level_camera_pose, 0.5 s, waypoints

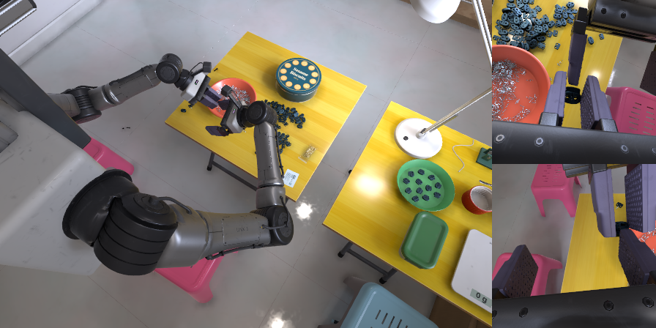R -111 803 542, -83 47 29, 33 0 95, 94. L -122 790 600, 74 62 -26, -32 -1 -95, 20. Base. Camera 1525, -2 91 42, 100 2 0
R472701385417547529533500595094 L470698400574562474468499405020 B500500500

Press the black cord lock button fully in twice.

R468702387 L470697400574561474468499405000
